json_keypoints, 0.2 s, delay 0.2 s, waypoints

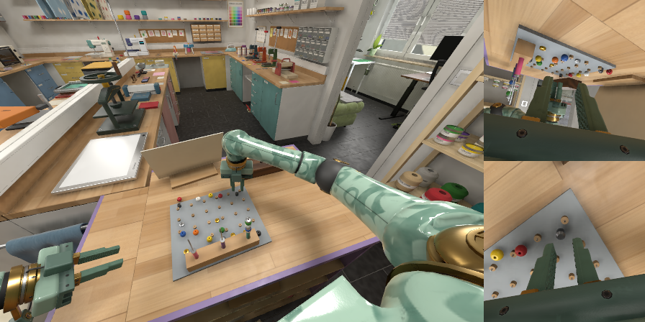R 517 -196 60, -2 0 -100, -44 -90 1, 23. L 403 185 111, 21 -79 -57, 97 26 -1, 30. Base. Head -25 41. Camera 137 -36 551, 69 -32 -65, -43 -90 0
{"right": {"points": [519.5, -196.3, 180.3, 526.1, -177.3, 60.1, 507.4, -215.7, 60.6]}, "left": {"points": [378.1, 280.3, 180.0, 427.1, 191.5, 111.2, 378.8, 178.6, 111.6]}, "base": [0.0, 0.0, 0.000], "head": [-0.440, 0.708]}

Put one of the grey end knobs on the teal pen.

{"right": {"points": [520.8, -196.2, 172.8, 528.5, -177.2, 52.7, 509.9, -215.6, 53.0]}, "left": {"points": [378.7, 280.0, 180.7, 426.8, 190.8, 111.8, 378.4, 178.5, 112.0]}, "base": [0.2, 0.7, 0.000]}
